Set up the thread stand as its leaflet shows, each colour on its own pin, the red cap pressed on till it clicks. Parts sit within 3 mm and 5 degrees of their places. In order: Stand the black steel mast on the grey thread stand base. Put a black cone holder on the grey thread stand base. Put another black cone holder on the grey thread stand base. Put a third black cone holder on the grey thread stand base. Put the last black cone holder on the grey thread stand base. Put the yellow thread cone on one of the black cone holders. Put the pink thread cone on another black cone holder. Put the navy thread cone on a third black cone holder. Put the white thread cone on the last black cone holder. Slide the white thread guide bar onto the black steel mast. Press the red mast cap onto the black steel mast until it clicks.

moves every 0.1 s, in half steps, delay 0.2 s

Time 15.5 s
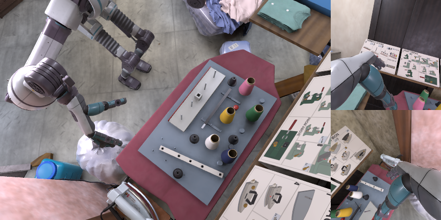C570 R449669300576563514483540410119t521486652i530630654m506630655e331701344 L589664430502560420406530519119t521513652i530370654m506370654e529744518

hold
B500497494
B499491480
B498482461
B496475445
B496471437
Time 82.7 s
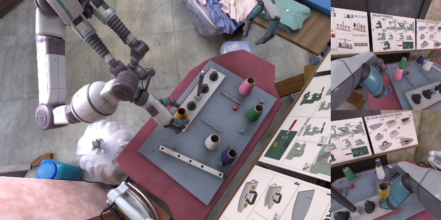C570 R498703318558578523535502406057t522519653i534597655m509597655e356717323 L577688395463581454422500563039t521472653i534412654m509413654e550693539

R547420496
R582428505500500500500
R599436511
R603446517
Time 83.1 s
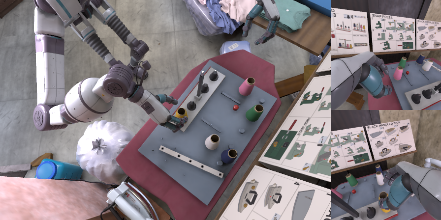C570 R502688317558578523535502406057t522519653i534597655m509597655e369711319 L577687395463581454422500563039t521472653i534412654m509413654e550693539

R604456527
R607470535498502498500e611478514
R609480543e607482519
R608492547e602486527
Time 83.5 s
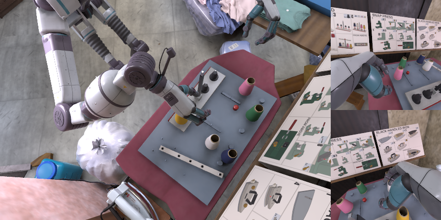C570 R522677321558578524535502407057t522519653i534597655m509597655e394705320 L577687395463581454422500563039t521472653i534412654m509413654e550693539

R608498551e600490533
R606506553e593492536
R604514557500502496500e585496537
R593532560
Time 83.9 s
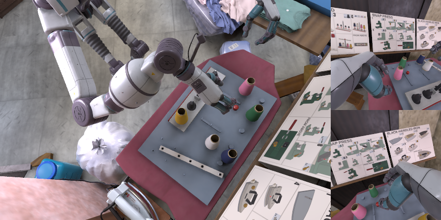C570 R544675330558578523535501406057t522519653i534597655m509597655e415702326 L577687395463581454422500563039t521472653i534412654m509413654e550693539

R577556563
R553580559498500498500
R528590553e504552526
R509582539e490548517
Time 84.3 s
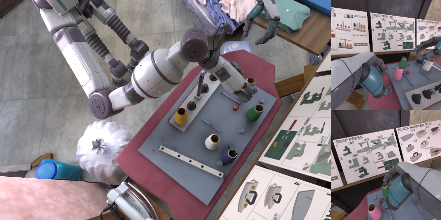C570 R562683342559577523535501406057t522519653i534597655m509597655e427706334 L577688395463581454422500563039t521472653i534412654m509413654e550693539

R500562528500502498500e487538511
R498540518
R499522510
R499514506
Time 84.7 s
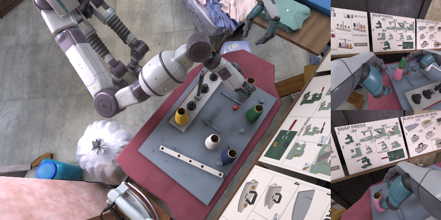C570 R564697349560577522534500406057t522519653i534597655m509597655e425714336 L577688395463581454422500563039t521472653i534412654m509413654e550693539

hold
R500502502
hold
hold
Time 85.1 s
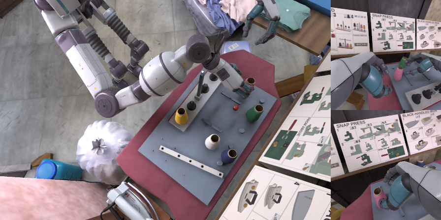C570 R564700351560577522534500406057t522519653i534597655m509597655e424715337 L577687395463581454422500563039t521472653i534412654m509413654e550693539

R510514503
R519528508
R531542513
R535544513
R531542511
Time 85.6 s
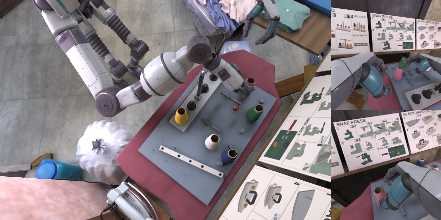C570 R566703352560577522534500406057t522519653i534597655m509597655e426717339 L577687395463581454422500563039t521472653i534412654m509413654e550693539

R525532508e509508513
R514518505
hold
hold
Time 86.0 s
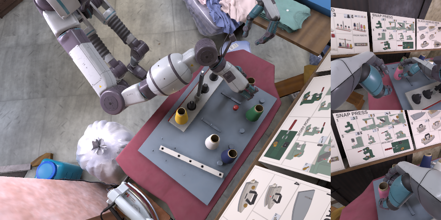C570 R572711354560577522534500406057t522519653i534597655m509597655e429719342 L577687395463581454422500563039t521472653i534412654m509413654e550693539

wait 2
Rt500503500i500496500m500496500
Rt500505500i500495500m500495500
Ri500495500m500495500
Rt499504500i500495500m500495500
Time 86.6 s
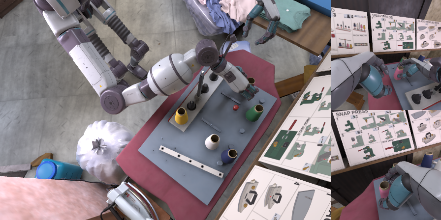C570 R573711354560577522534500406054t522520653i534595655m509595655e429719342 L577687395463581454422500563039t521472653i534412654m509413654e550693539

Rt499504500i500495500m500495500
Ri500495500m500494500
Rt500504500i500494500m500501500
Rt500504500i500494500
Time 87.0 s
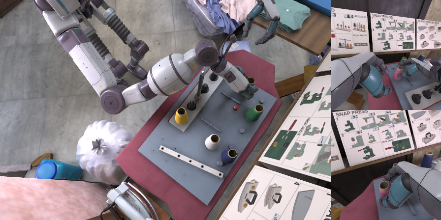C570 R572711354560577522534500406043t521525653i534589655m509589655e428719342 L577687395463581454422500563039t521472653i534412654m509413654e550693539

Rt500499500i500494500
Rt500503499i499498499m500496499
Rt501511498i499495498m500492498
Rt502520496i498493498m499489497
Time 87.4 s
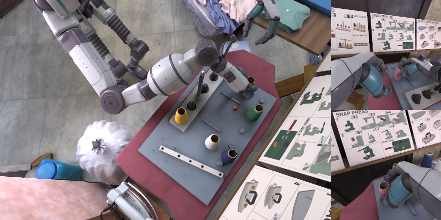C570 R572711354560577522534500406041t521526653i535584655m509591655e428719342 L577687395463581454422500563039t521472653i534412654m509413654e550693539

R500490500t502520496i499492498
R500470500i499491498m499490498
R499446494t501516497i499491498m500491498
R493430483500498500500t501514497i499492498m500492498e508462483
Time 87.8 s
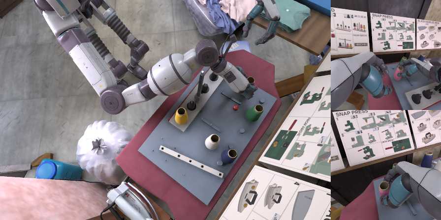C570 R572710354560577522534500406037t521529653i534584654m509588654e429718342 L577688395463581454422500563039t521472653i534412654m509413654e550693539

R485420463500494500500t501516496i499492498m500492497e497454470
R477412440500490500500t501519496i499491498m500491497e483450460
R468414423500490500500e475452460
R463414421500490500500e469452459
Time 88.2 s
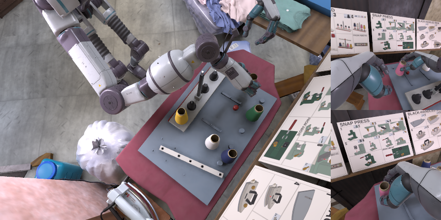C570 R571696349560577523536500407037t521528653i534584654m509587654e429710337 L577688395463581454422500563039t521472653i534412654m509413654e550693539

R450420423500488500500e459458458
R434432428500488500500e444468455
R415450433500488500500
R400470443500488500500
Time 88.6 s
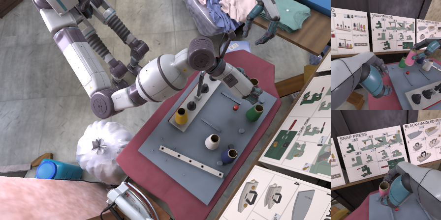C570 R562680334558577528544500410037t521528653i534583654m509587654e421701328 L577688395463581454422500563039t521472653i534412654m509413654e550693539

R391490459500488500500
R386506476500488500500
R384518496502488500500e388526474
R388530518502488500500e387530482
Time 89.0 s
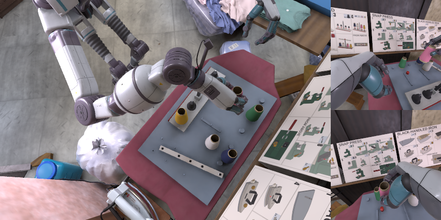C570 R542675324556577532550499414037t521528653i534583654m509587654e403703321 L577687395463581454422500563039t521472653i534412654m509413654e550693539

R398540537502488500500e394534491
R410548548502488502500
R430546546502490502500
R453540534
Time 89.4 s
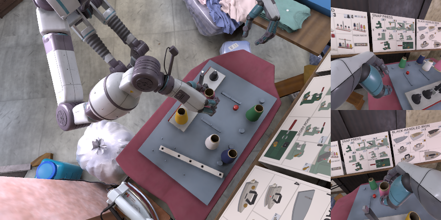C570 R520680328554576536557499418037t521528653i534583654m509587654e381710319 L577687395463581454422500563039t521472653i534412654m509413654e550693539

R474532518500496502500
R491524507
R498516502
hold
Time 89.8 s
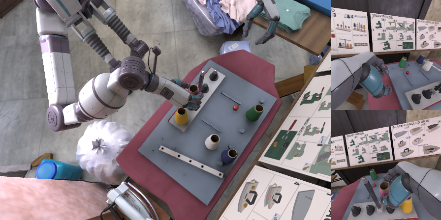C570 R511688334552577538560499420037t521528653i534583654m509587654e373714320 L577687395463581454422500563039t521472653i534412654m509413654e550693539

R500504500
hold
hold
hold
R502514500502500502500
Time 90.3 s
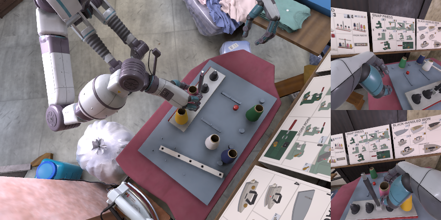C570 R511690334551577538560500420037t521528653i534583654m509587654e373714320 L577687395463581454422500563039t521472653i534412654m509413654e550693539

R502530498502500504500
R502544498501500506500
R502548498502500504500
R502552498
R500550498e479518508
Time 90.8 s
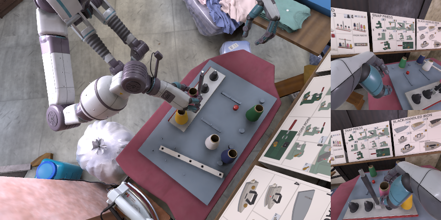C570 R512696334549578539560502420037t521528653i534583654m509587654e372717322 L577688395463581454422500563039t521472653i534412654m509413654e550693539

R498542500
R500528500
R500516502
hold
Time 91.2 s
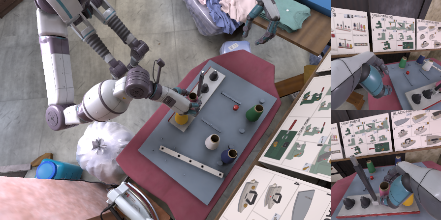C570 R512705334549578540560503420037t521528653i534583654m509587654e369720323 L577688395463581454422500563039t521472653i534412654m509413654e550693539

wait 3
Rt501509498i499496499m500495498
Rt499500500i500499500m500499500
Rt500499500i500501500m500501500
hold
Rt500500499i500501500m500501500
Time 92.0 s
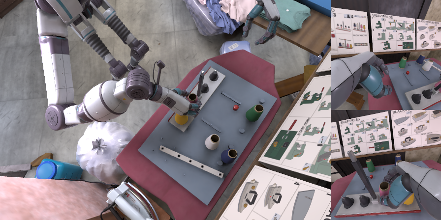C570 R512706334549578539560503420040t521526653i534585655m509588655e368720323 L577687395463581454422500563039t521472653i534412654m509413654e550693539

Rt500499500i500501500m500501500
Rt500495500i500506500m500505500
Rt500491501i499512500m500510500
Rt500493500m500508500
Rt500497500i500506500m500504500
hold
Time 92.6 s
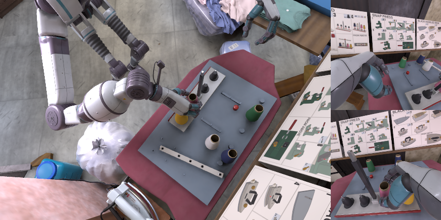C570 R512706334549578539560503420054t521520653i534593655m509596655e368721323 L577687395463581454422500563039t521472653i534412654m509413654e550693539

Rm500499500
R494490496
R487472489
R480452476500504500500
R479440462500508500500
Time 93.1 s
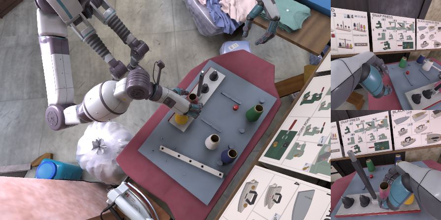C570 R511705334549578540560503420058t521519653i534597655m509597655e368719323 L577688395463581454422500563039t521472653i534412654m509413654e550693539

R494444447500518498500
R518460435498530498500
R538480431498538498500
R548488432498542498500e558492501
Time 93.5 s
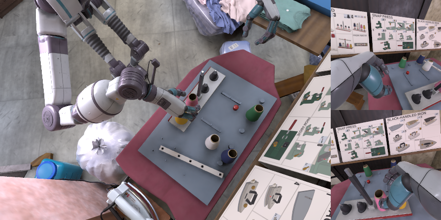C570 R509694325553577535553502415058t521519653i534597655m509597655e370715321 L577687395463581454422500563039t521472653i534412654m509413654e550693539

R550492434498544496500e562492503
R550494434498544496500e566494506
R548500436498544498500e570496508
R549504438498542498500e571496510
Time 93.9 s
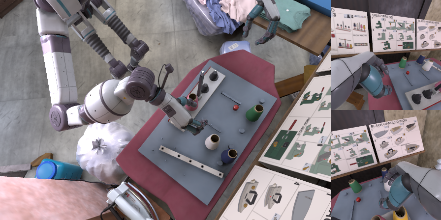C570 R518691310562576518527501404057t521519653i534597655m509597655e382713321 L577687395463581454422500563039t521472653i534412654m509413654e550693539

R549510438496544496500e571498514
R549518440496544496500e571500516
R547524442496542498500e571500520
R543532447498540498500e566502522
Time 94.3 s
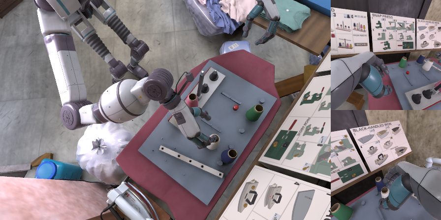C570 R528692296566575499498501400057t521519653i534597655m509597655e395713323 L577688395463581454422500563039t521472653i534412654m509413654e550693539

R536534457498536498500e556504521
R527532468498528498500e543504518
R518522479498518498500
R509514489498510500500
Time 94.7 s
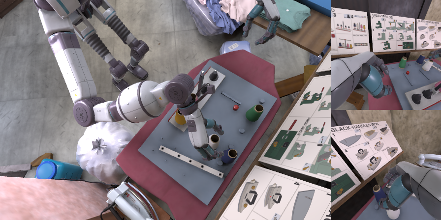C570 R535698286565574482473501404057t521519653i534597655m509597655e407713327 L577688395463581454422500563039t521472653i534412654m509413654e550693539

R504508496498506500500
R502504498
R502504498
hold
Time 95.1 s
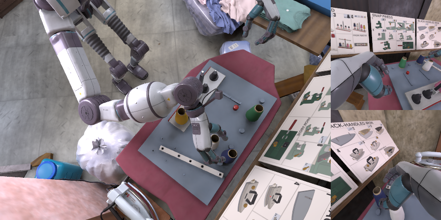C570 R537700283564573477466500406057t521519653i534597655m509597655e409713328 L577687395463581454422500563039t521472653i534412654m509413654e550693539

hold
hold
R510512497
R523526492
R535540487
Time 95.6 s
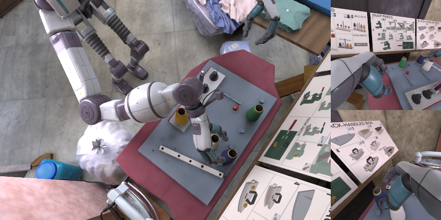C570 R537701283564573477466500406057t521519653i534597655m509597655e409713328 L577687395463581454422500563039t521472653i534412654m509413654e550693539

R537544485
R535540487
R527532490e515502507
R514516495
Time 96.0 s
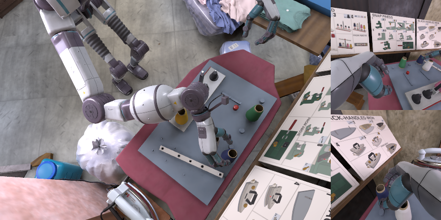C570 R544709280564573477466500406057t521519653i534597655m509597655e414715331 L577688395463581454422500563039t521472653i534412654m509413654e550693539

R506520497
hold
hold
hold
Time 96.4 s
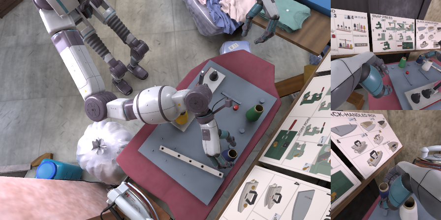C570 R546709280565572477466500406057t521519653i534597655m509597655e415714331 L576687396463581454422500563039t521472653i534412654m509413654e550693539

Rt500504500i500496500m500496500
Rt500505500i500495500m500495500
Ri500495500m500495500
Rt500504500i500494500m500495500
Rt500504500i500494500m500495500
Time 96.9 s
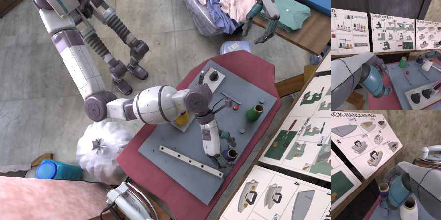C570 R546709280565572477466500406050t521522653i534593655m509593655e415715331 L576687396463581454422500563039t521472653i534412654m509413654e550693539

Rt500504500i500494500m500495500
Rt500504500i500494500m500495500
Rt500504500i500494500m500494500
Rt501500500i499499500m500499500
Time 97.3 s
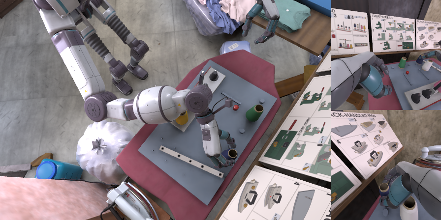C570 R546709280565572477466500406040t521527653i534586655m509588655e415715331 L576687396463581454422500563039t521472653i534412654m509413654e550693539

Rt501507499i499497499m499497499
Rt501514497i499494498m499494497
Rt501520496i499491498m499491497
R506512499i499491498
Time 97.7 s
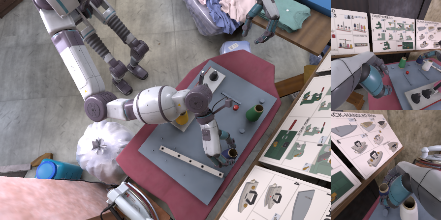C570 R546709280565572477466500406037t522528653i534584655m509586655e415715331 L576687396463581454422500563039t521472653i534412654m509413654e550693539

R506494499t501519496i499490498m500491498
R508470503m500490497
R513444513500496500500
R523426536500490500500e524464496
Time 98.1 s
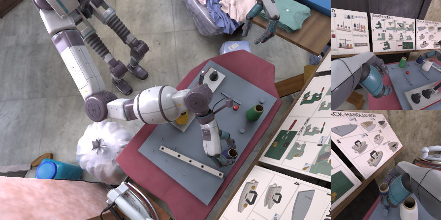C570 R547709280564573477466500406035t521529653i534584655m509585655e416713331 L577687395463581454422500563039t521472653i534412654m509413654e550693539

R537426557500484500500e532462501
R550432573500480500500e540466507
R553440579500478500500e541472512
R547444582500478500500e537478511
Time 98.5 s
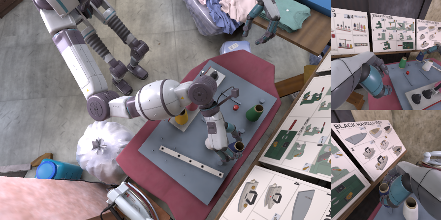C570 R553695288566573482474500404035t521529653i534583655m509585655e422707331 L577687395463581454422500563039t521472653i534412654m509413654e550693539

R536450591500478500500e531484511
R526460601500478500500e521494510
R515470608500476500500e513502511
R505484611502476500500e507512511
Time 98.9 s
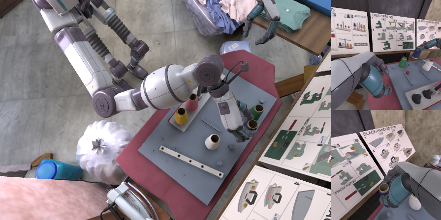C570 R562684305568573492488500401035t521529653i534583655m509585655e429703334 L577688395463581454422500563039t521472653i534412654m509413654e550693539

R497494610502478500500e501518510
R489502609502478500500e499524510
R482502611500478500500e495524508
R471506608500478500500e490528505
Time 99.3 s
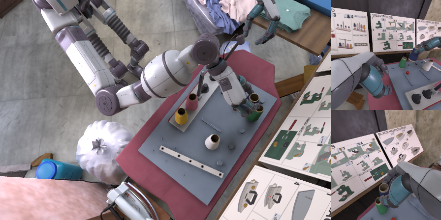C570 R562681328568573502504500400035t521529653i534583655m509585655e430706336 L577687395463581454422500563039t521472653i534412654m509413654e550693539

R461508605500476500500e484528505
R449512598502476500500e474532500
R436516589502476502500e466534497
R429520578502478502500e458534492
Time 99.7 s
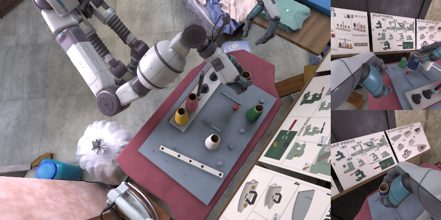C570 R556682350567573512519499402035t521529653i534583655m509585655e427712337 L577687395463581454422500563039t521472653i534412654m509413654e550693539

R428520568502480502500e457532492
R441522553502484500500e460530495
R461526535502490502500
R480524518502494502500
